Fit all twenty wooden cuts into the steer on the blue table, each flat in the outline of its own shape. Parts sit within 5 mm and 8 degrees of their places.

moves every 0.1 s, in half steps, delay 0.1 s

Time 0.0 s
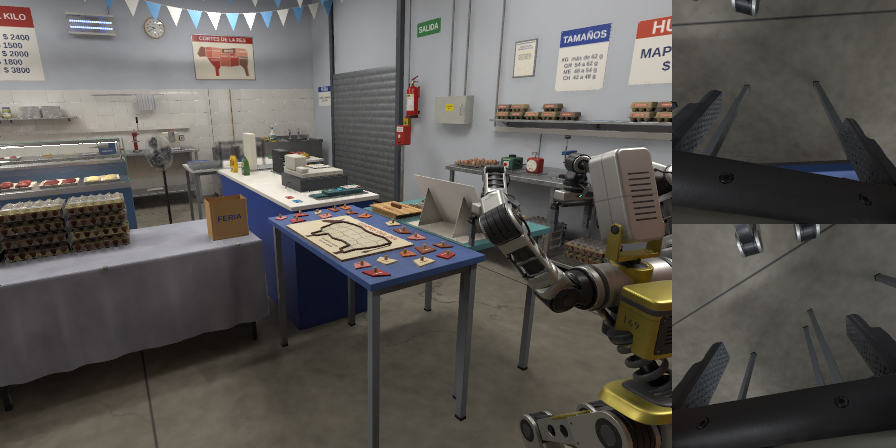C516 R693608576500600500402500479110e764567571 L621613560500600500402500479110e602577493

hold
R500496500 L500496500
R500490500e500490500 L500490500e500490500
R500478500e500476500 L500478500e500478500
R500468500e500464500 L500468500e498466499
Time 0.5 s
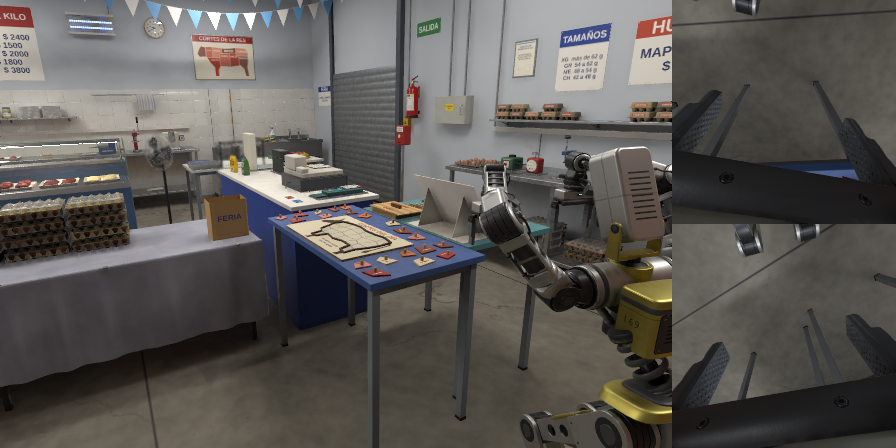C516 R693606576500600500402500479110e764567571 L621611560500600500402500479110e602576493

R500458500e500460500 L500458500e500460500
R500450500e498458499 L500450500e502456501
R500448500e498458499 L500448500e504454501
R500454500e500458500 L500454500e502456501
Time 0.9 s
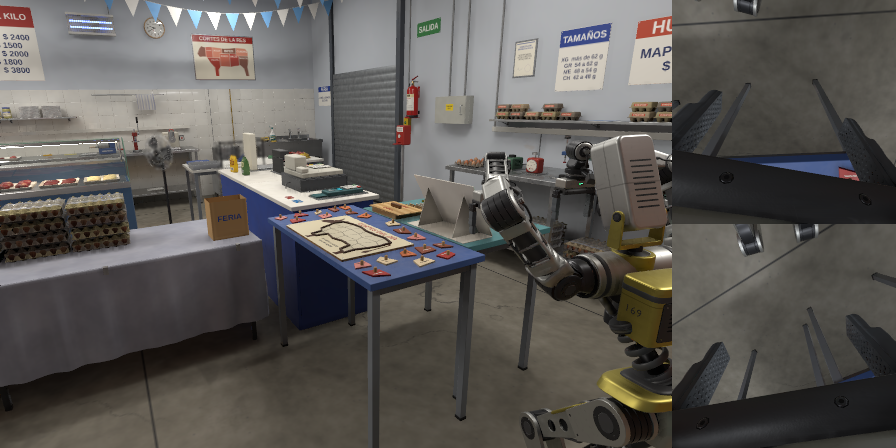C516 R693596577500600500402500479110e764558571 L621601560500600500402500479110e602568493

R500458500e500458500 L500458500e500458500
R500460500e500458500 L500460500e500458500
R500458500e500458500 L500458500e500458500
R500460500e500458500 L500460500e500458500
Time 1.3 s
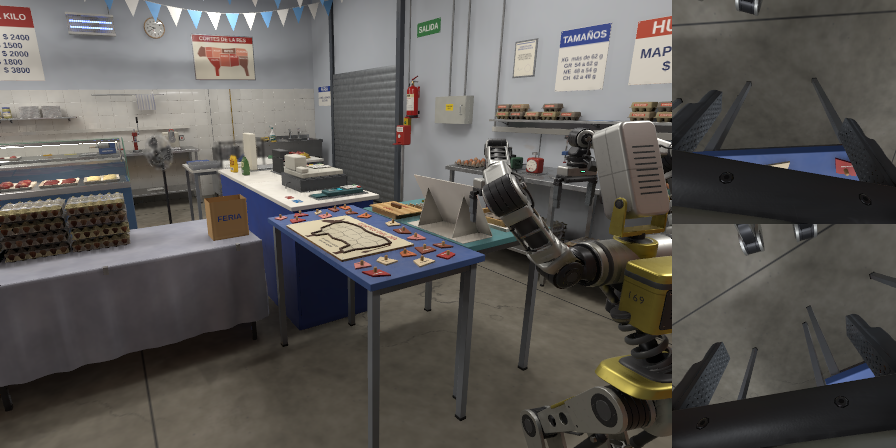C516 R693587576500600500402500479110e764549571 L621592560500600500402500479110e603558493

R500458500e500458500 L500458500e500458500
R500460500e500458500 L500460500e498460499
R500458500e500458500 L500458500e500458500
R500458500e500458500 L500458500e500458500
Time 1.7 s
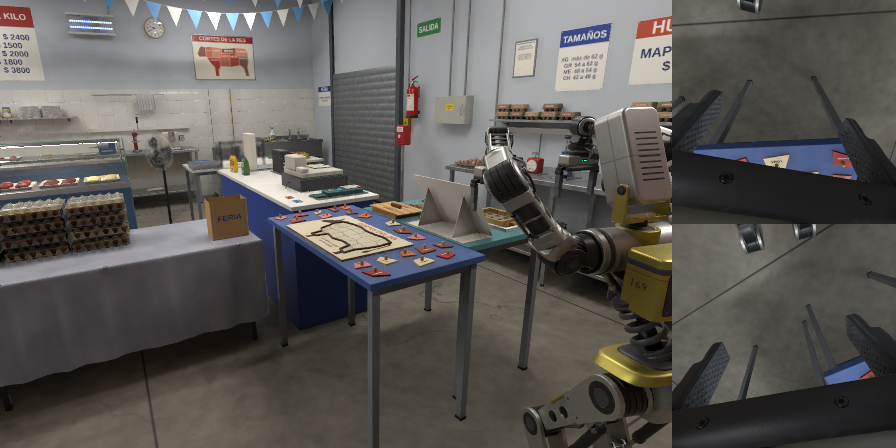C516 R693577576500600500402500479110e764538571 L621582560500600500402500479110e603547493

R500458500e500458500 L500458500e500458500
R500460500e500458500 L500460500e500458500
R500458500e500458500 L500458500e500458500
R500458500e500458500 L500458500e500458500
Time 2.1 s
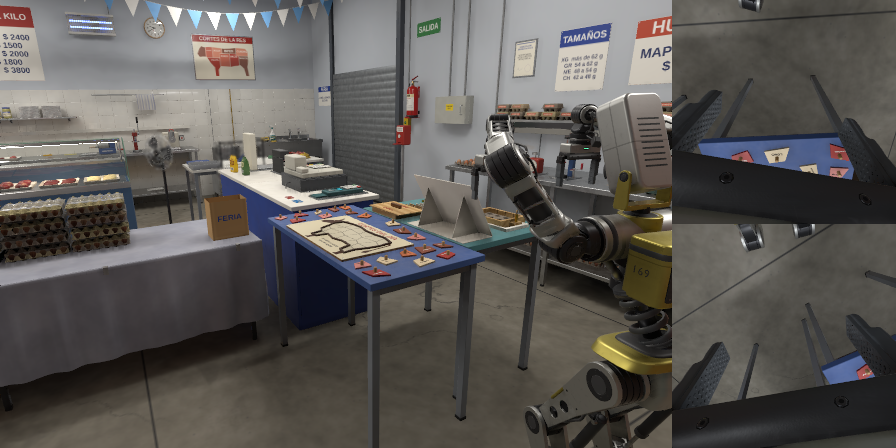C516 R693569576500600500402500479110e764531571 L621574560500600500402500479110e603540493

R500460500e500458500 L500460500e500458500
R500460500e500458500 L500460500e500458500
R500460500e500458500 L500460500e498460499
R500466500e501460503 L500466500e496462499
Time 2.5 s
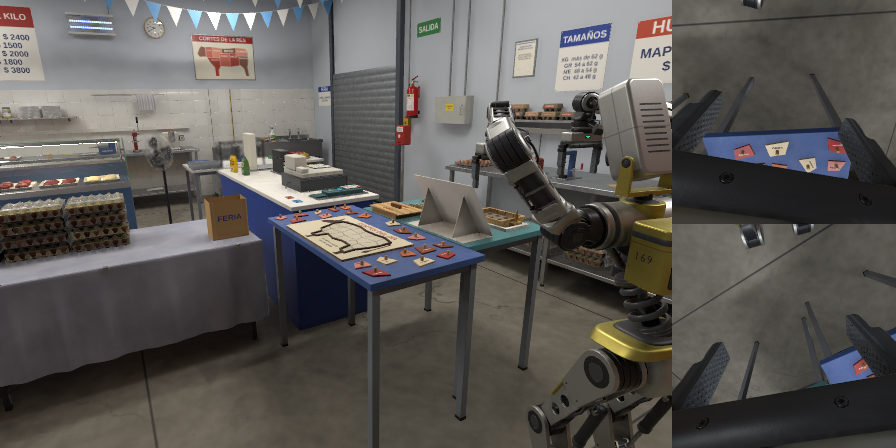C516 R693560576500600500402500479110e764522571 L621565560500600500402500479110e603531493

R500478500e503466503 L500478500e496468499
R500488500 L500488500
hold
hold
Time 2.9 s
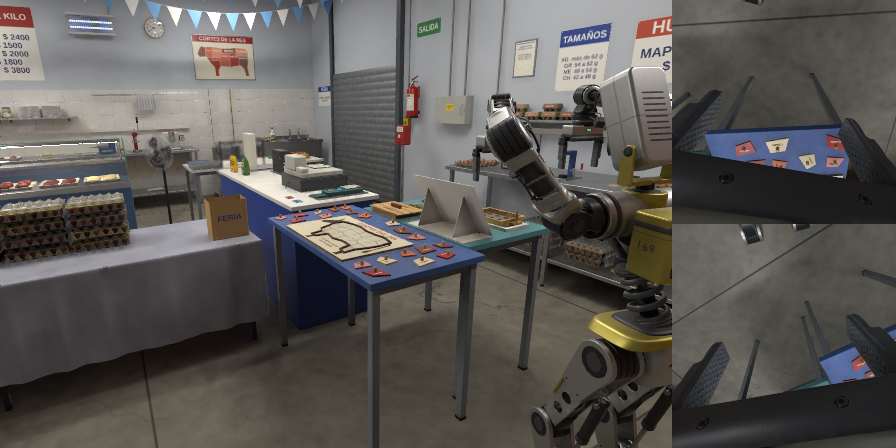C516 R693556576500600500402500479110e764516571 L621561560500600500402500479110e602525493

hold
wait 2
B500500504
B501500511
B501500519
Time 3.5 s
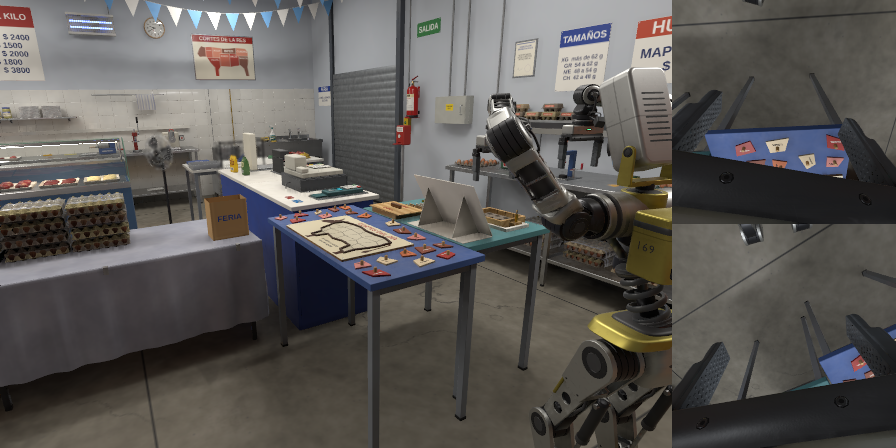C516 R693556576500600500402500479110e764516571 L621561559500600500402500479110e602525492

B502500526
B502500533
B503500540
L498500499 B503500547
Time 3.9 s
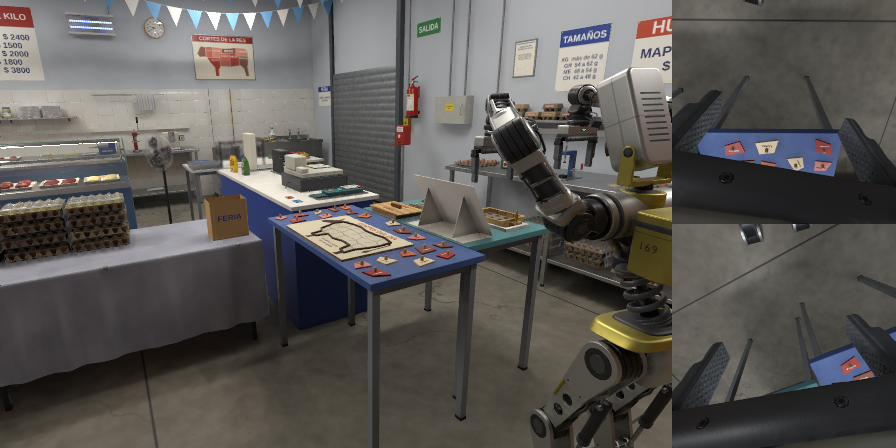C516 R687556576500600500404500470110e757516577 L617561552500600500404500470110e604525482

R498500499 B504500553
B504500558
L501500498 B505500563
B505501568
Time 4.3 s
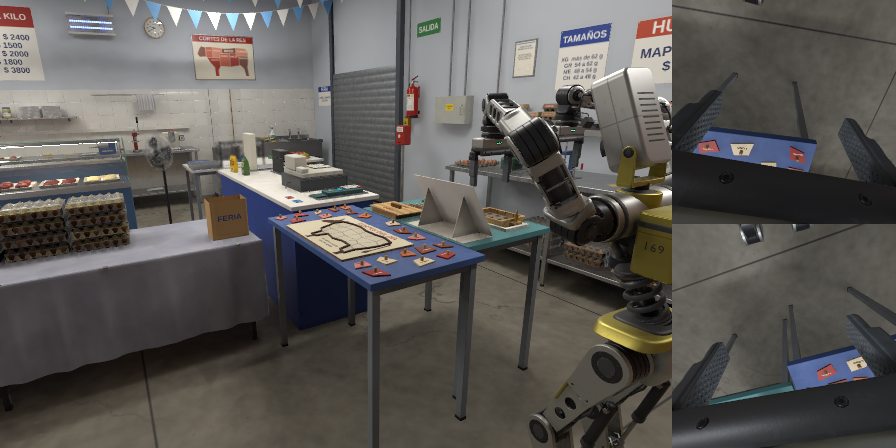C516 R676556573500600500411500455110e743516586 L610561538500600500411500455110e609525467

B505501573
B505501577
B505500580
R500500500 B505500582
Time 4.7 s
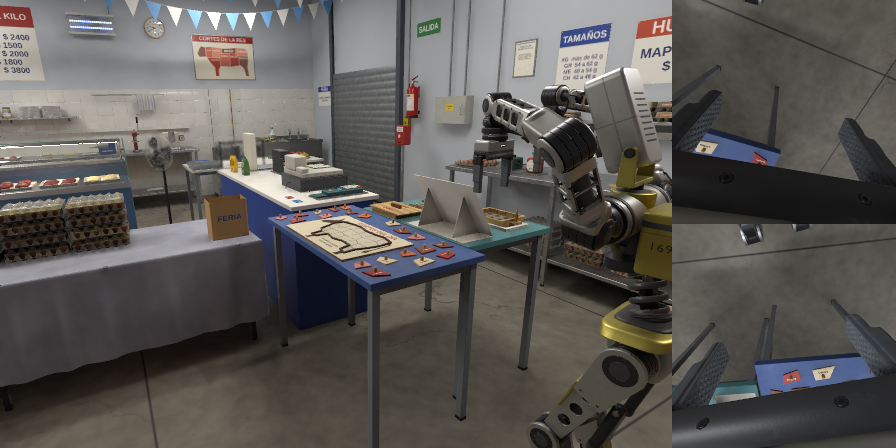C516 R661556566500600500423500437110e724516594 L605561518500600500423500437110e621525447

B506500583
B506500585
B506501586
B506501586
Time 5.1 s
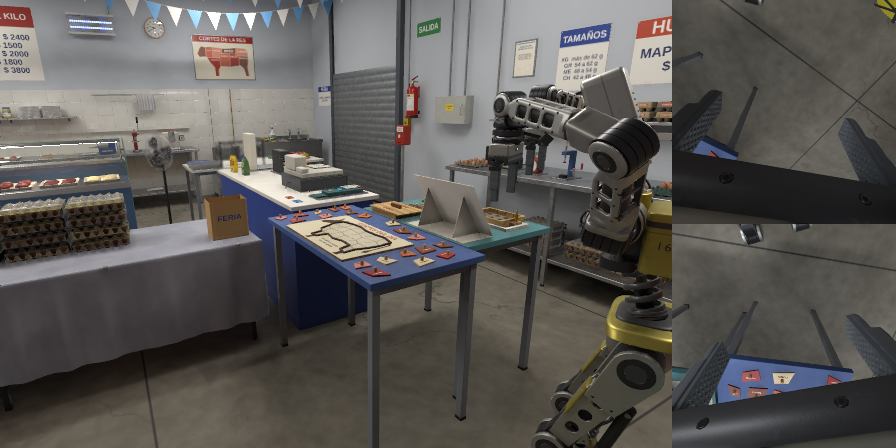C516 R649556557500600500438500421110e707516598 L605561498500600500438500421110e633525434

B506501584
B506500583
B505500581
B505500578
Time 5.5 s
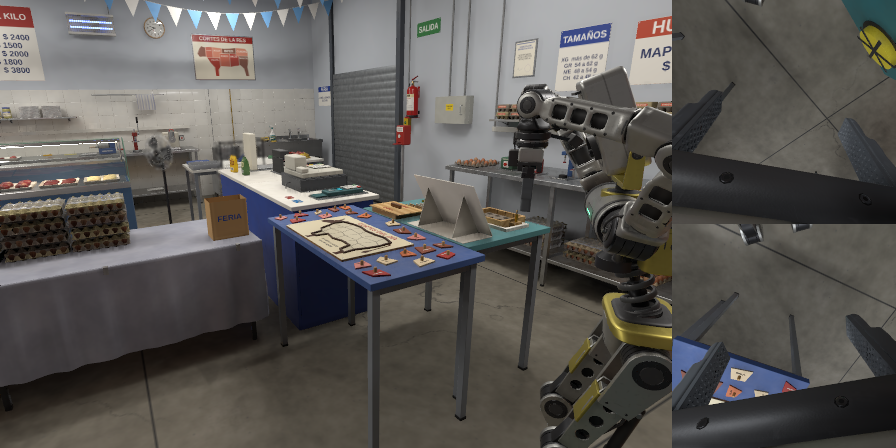C516 R638556543500600500460500408110e684516597 L610561474500600500460500408110e653525420

B505500575
B505500571
B505501566
B504501561
